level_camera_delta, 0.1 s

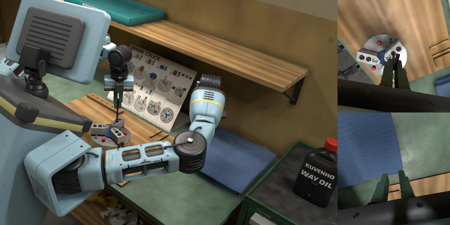R 203 732 1118, 0 100 -1, -65 0 -76, 22. L -124 709 1243, 0 100 0, 99 0 17, 6. Base. Camera 893, 6 50 86, 99 -11 0

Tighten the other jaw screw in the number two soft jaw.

R500500500 L502501500499552500494 B500500500
